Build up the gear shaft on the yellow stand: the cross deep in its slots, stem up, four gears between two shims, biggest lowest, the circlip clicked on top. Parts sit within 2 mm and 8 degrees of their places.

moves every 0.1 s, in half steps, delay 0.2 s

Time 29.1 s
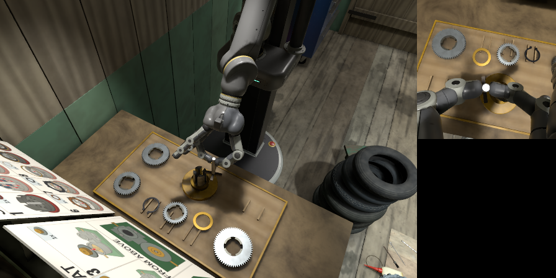C551 R507669365476580445408500540007t500483657i530605672m500513659r470603674e552544467

R477498514501522501500e559516486
R470504518501528501500e566524476
R463510520499532501500e572534467
R476508513499522501500e549526476
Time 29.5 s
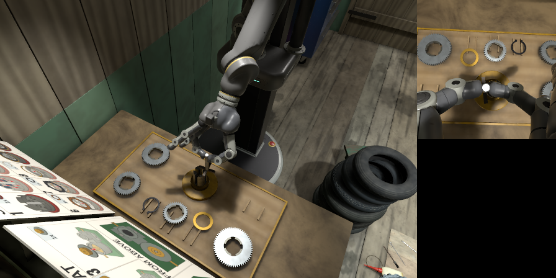C551 R502669368467580450417500555007t500483657i530605672m500513659r470603674e563546465

Re523512489
R496500501
hold
R500502500
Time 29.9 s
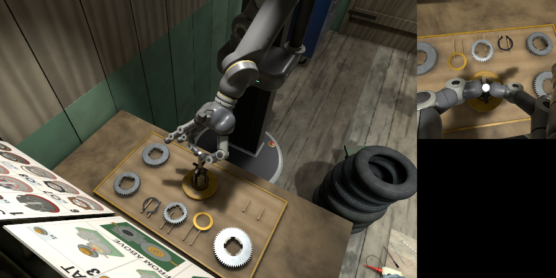C551 R497670371461580454425501566007t500483657i530605672m500513659r470603674e573551460

R501510499501500501500
R500520497503498503500
R501524496
R500520500
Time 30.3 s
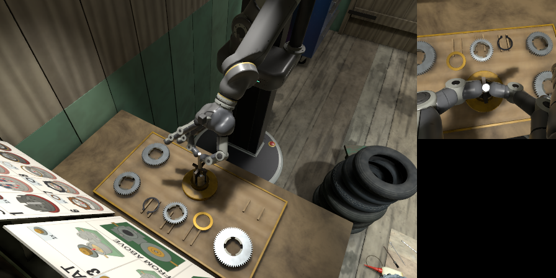C551 R497672370460580455425499566007t500483657i530605672m500513659r470603674e573551459

R500520503t500506497i500499500m500492497r500505497
R501526501
R500534500i500498501
R500538500i500496502
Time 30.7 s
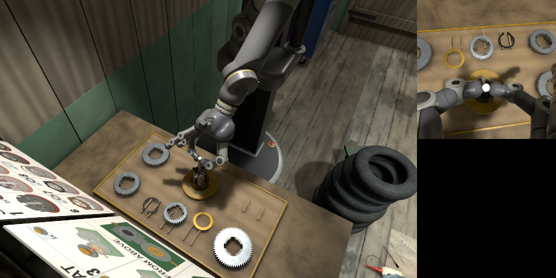C551 R497677370460580455424498565007t500483657i530604673m500513659r470604673e569552456

R500536500
R501532501
R501524501i500497501
R500514500
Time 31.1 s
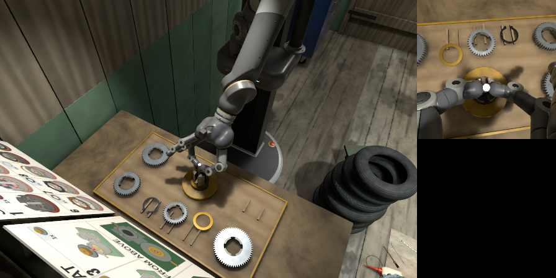C551 R497686370459580455424498565007t500483657i530600674m500513660r470607671e560552451

R500506500i500497501
Ri500497501
hold
hold
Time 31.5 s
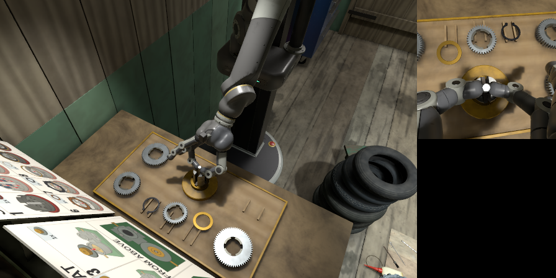C551 R497688370460580455424498565007t500483657i530597675m500513660r470607671e556552449

Rt500503499m500495498
R500498500t500501500i500501500m500499500
Rt500499500m500501500
R501494499t500497500m500502500
R503478494500498500500t500496499m500503499
R507466484500492500500t500493499i500507497m500508499r500504497
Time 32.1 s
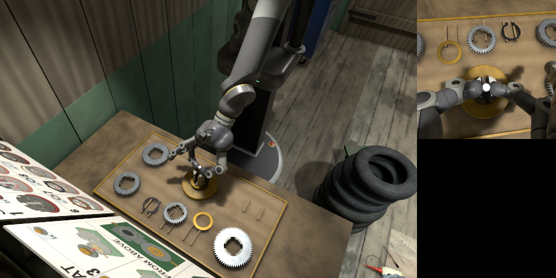C551 R497688370460580455424499565009t500482658i530596676m500514660r470607671e556552449

R520474463500480500500t500485500i500516491m500518499r500511492
R528488441499472501500t500482505i500517490m500526507
R528496435499470501500t500480514i500515490m500526518r500507494
R528498443499470499500t500474517i500513490m500525516r500505495
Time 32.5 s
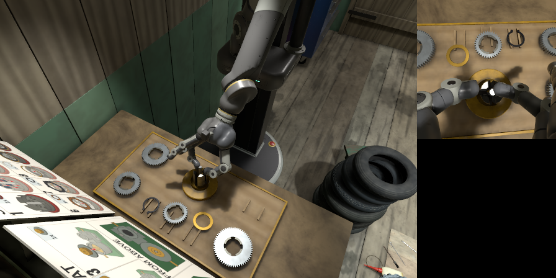C551 R500683366464580452419499559025t500475657i530603673m500523659r470609669e557551452

R525498452499470499500t500472513i500510492m500521509r500508493
R524498453497470500500t500471506i500507494m500523503
R527504450497470500500t500478502m500519501r500506495
R525506449499470499500t500486500
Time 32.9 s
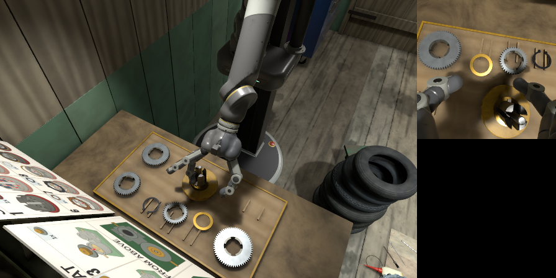C551 R506683353474579445408498539086t500446674i530621660m500556677r470619662e545551450

R525506449497468497500i500502498
R528510443497464497500
R530512433497460497500
R534522426497458497500
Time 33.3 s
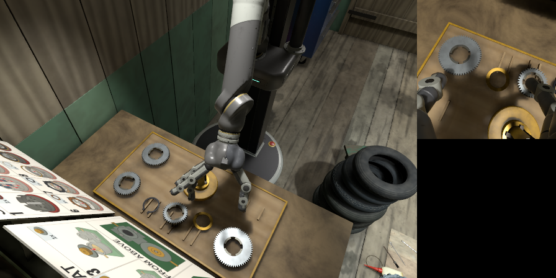C551 R512684341488579439402498517127t500424676i530622659m500574678r470625657e530554447

R537532424497456497500
R532540433497460497500
R520544455497468497500
R508534477497480497500
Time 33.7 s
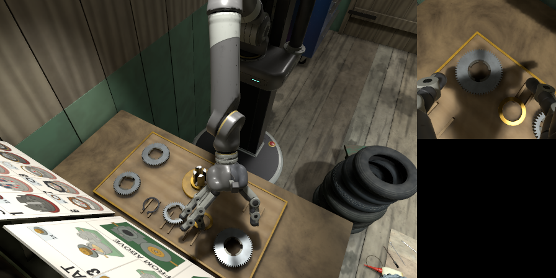C551 R520689326508578438401498486127t500424676i530623659m500575678r470625657e512566439

R501516493
R503504500499498499500
hold
hold
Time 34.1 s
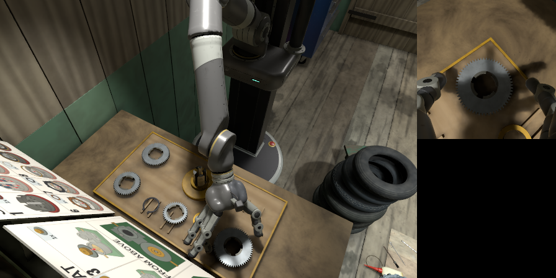C551 R523695319518577439405499470128t500424676i530623659m500575678r470625657e501576434

hold
R500520500
R500538500
R499544499
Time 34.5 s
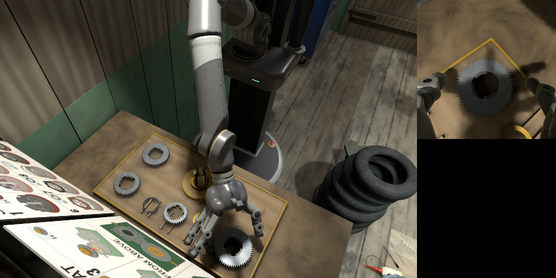C551 R523696319519577439405499470128t500424676i530623659m500575678r470625657e501577434

R500538500
R500530500
R500522500
R499510501
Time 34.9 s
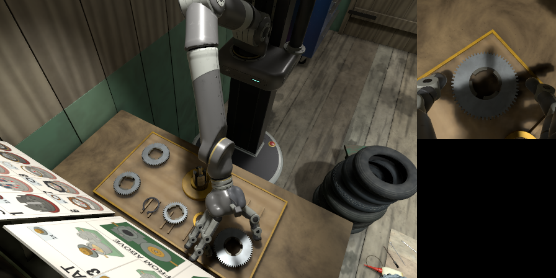C551 R523704319519577439405499470128t500424676i530623659m500575678r470625657e498582431

hold
hold
R500502500
Rt500505500i500502498m500496500
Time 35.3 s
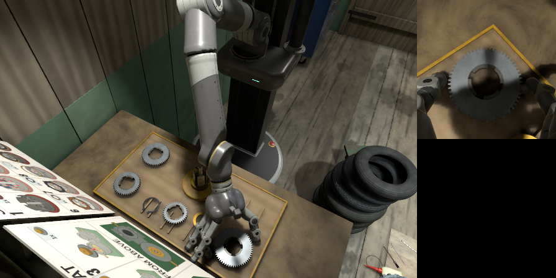C551 R523707319519577439405499470128t500424676i530623659m500575678r470625656e498584430

Rt500506500m500495500
Rt500505500
Rm500495500
Rm500495500
Rt500502500m500495500
R500500500t500503500m500495500
Rt500504500m500495500
Rt500504500m500500501
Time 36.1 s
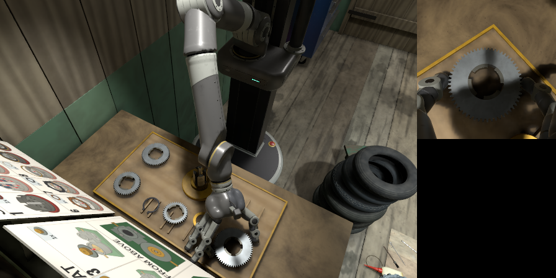C551 R523707319519577439405499470115t500428676i530622660m500567678r470625656e497584430

Rm500493501r500499501
Rt500511501i500499500m500480500r500494505
Rt500518501i500496504m500468498r500493506
Rt500521501i500493506m500466498r500493506
Rt500523500i500493505m500466497r500492506
Rt500524500i500493505
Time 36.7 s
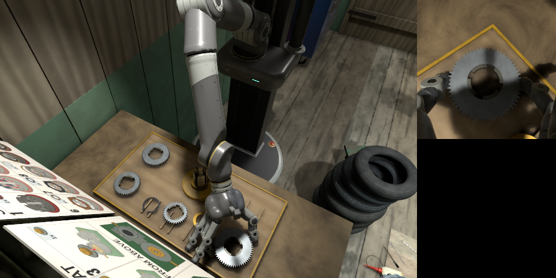C551 R523707319519577439405499470109t500431676i530618663m500563678r470623658e498584430

Ri500493504r500492506
Rt500523500i500493504
R501498501i500493504r500492506
R501488501i500492505
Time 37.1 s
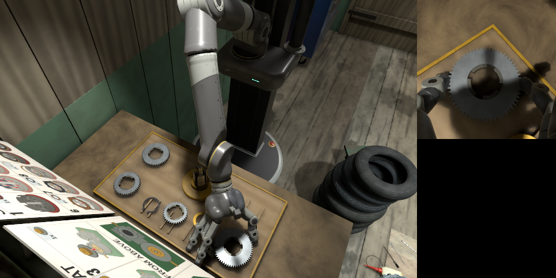C551 R523707319518577439405499469108t500431676i530608669m500562678r470621660e498584430

R501472501
R500444506499508499500i500495502r500492506
R493422513499514499500i500498500r500492505
R486408534499516499500i500499500r500492505
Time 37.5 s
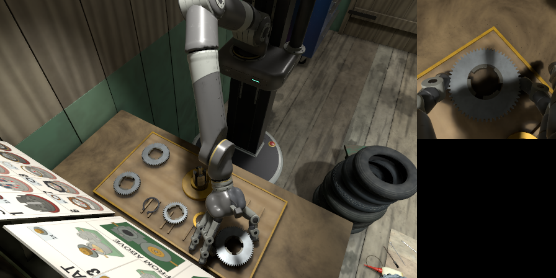C551 R523705319519577440405499469108t500431676i530601674m500562678r470615664e499583431

R473410555500518500500i500496501r500492505
R466426574500522500500r500492504
R462442583500524500500r500492504
R459456589500524500500r500493504
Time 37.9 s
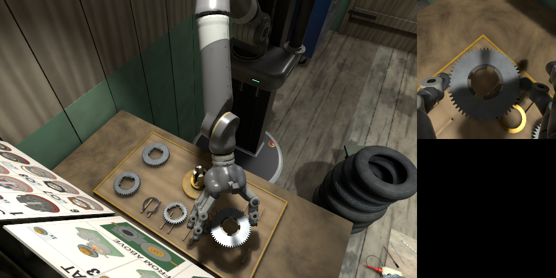C551 R519686328510577437401499483108t500431676i530596675m500563678r470605671e506566442

R455466593500522500500
R453478598501522501500r500496503
R455486596501522501500
R458492593500520500500
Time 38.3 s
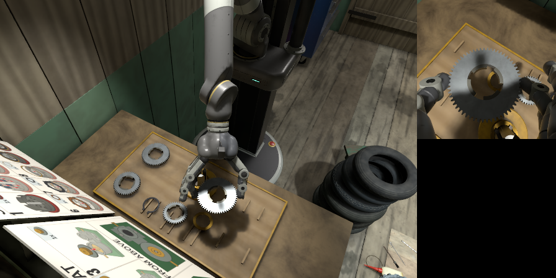C551 R509677348499577436400499501108t500431676i530594676m500562678r470597675e512553458

R459498586500518500500
R466504571501514499500
R477508548501510499500e504494521
R489506525e507500507
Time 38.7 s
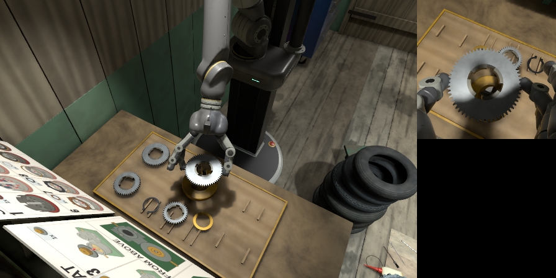C551 R500677368489577437401499517108t500431676i530594676m500562678r470595677e514547472

Re506500500
hold
hold
R499516499500502503500
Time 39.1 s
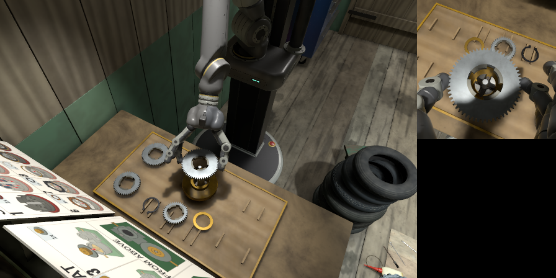C551 R498678373487577438402500520108t500431676i530594676m500562678r470595677e515546475

R499534499499504504500
R501536499500504503500
R500528503
R501522504
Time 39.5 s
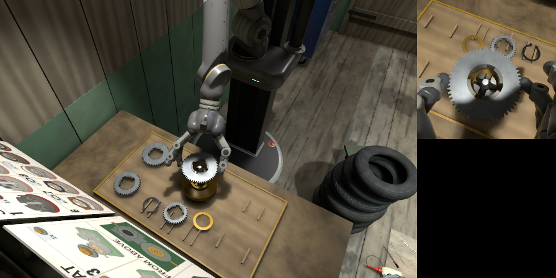C551 R498684372485577438402498521108t500431676i530594676m500562678r470595677e514547471

R500520503
R499524501
R500530503
R501538501
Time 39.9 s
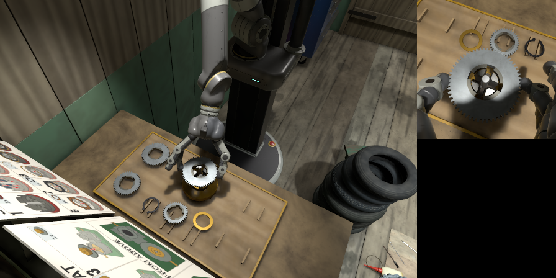C551 R498689372484577438402498522108t500431676i530594676m500562678r470595677e510550466

R501540501
R501528501
R500516503
R499510501
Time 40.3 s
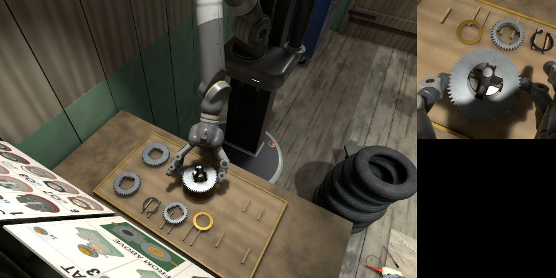C551 R498698373484577438402498522108t500431676i530594676m500562678r470595677e504556460

R500510500
hold
hold
hold
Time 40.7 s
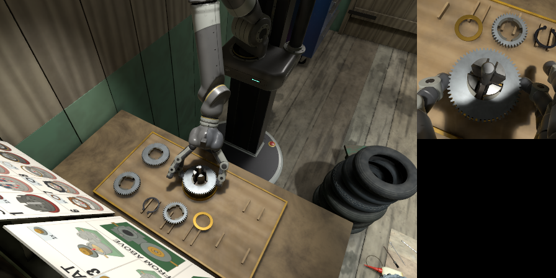C551 R498701372484577438402498522108t500431676i530594676m500562678r470595677e501559457

R500500500t500512501m500483500
Rt500499500m500500501
R501496501t500498500m500501500
R501492501t500497500m500502500
R500474500t500497501m500502500
R497450503500502500500i500502499m500503500r500502499
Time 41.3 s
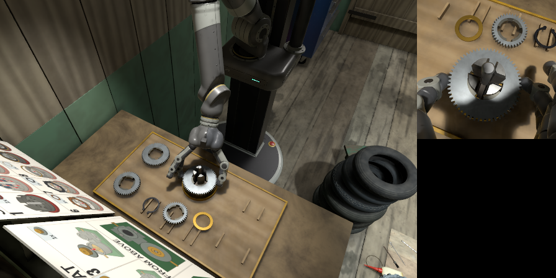C551 R498701372484577438402498522112t500429676i530594676m500564679r470595677e501559457

R489426511500508500500t500499500i500510495m500507500r500510495
R476412521503516500500i500516492r500517491
R452420537504522499500i500521488r500516490
R429436554503524497500t500499500i500515490r500513491
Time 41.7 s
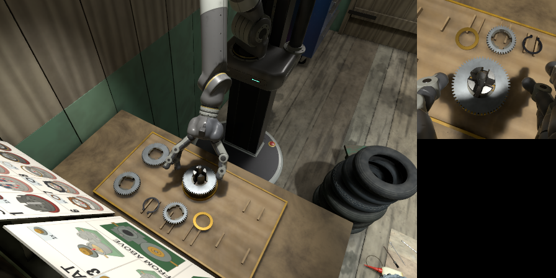C551 R497690373482577438403498525118t500427676i530597675m500568679r470598675e509551465

R412460565503526497500i500513491
R405484569503528500500i500509493r500508494
R407508568503528500500
R410530568503528497500i500502498
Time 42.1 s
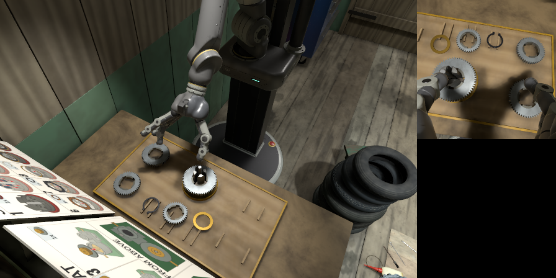C551 R480676387471578445410498544123t500426676i530621660m500572679r470614666e522543479

R421554562503526497500i500503497r500505496
R438570548503524500500r500505495
R463570528503518500500t500499500r500505495
R483560514503512500500i500504496r500505496
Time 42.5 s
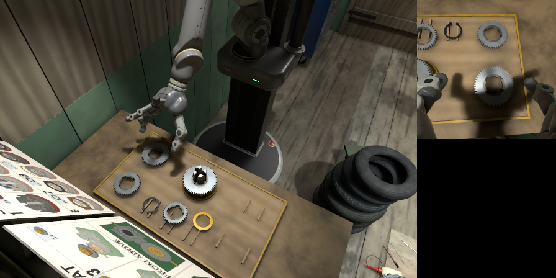C551 R463682399464580452420499560123t500426676i530622660m500572679r470619662e515545480

R494534506
R500510500499502501500
hold
hold
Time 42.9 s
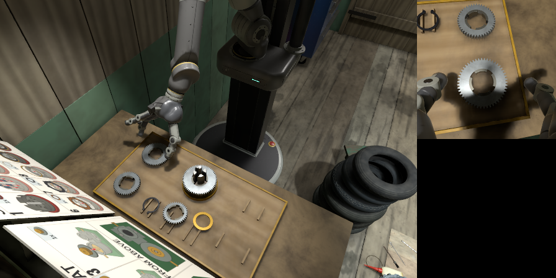C551 R457695404460581457426499567124t500425676i530622659m500572679r470623659e505550473

R500520497t500504500i500503498m500497500
R500538494501500499500i500502498m500496500r500499501
R499546493t500510501i500499501m500486501r500496504
R500542494t500501500i500501499m500498500r500499500
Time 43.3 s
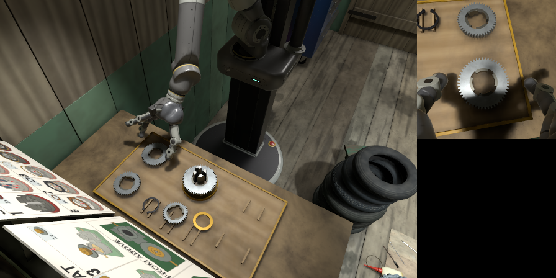C551 R457698403459580457426499567121t500427676i530623658m500571678r470625657e503551472

R501532499t500508501i500497503m500487501r500498502
R500522500t500498499i500501499m500505499r500503497
R500512500i500503497
hold
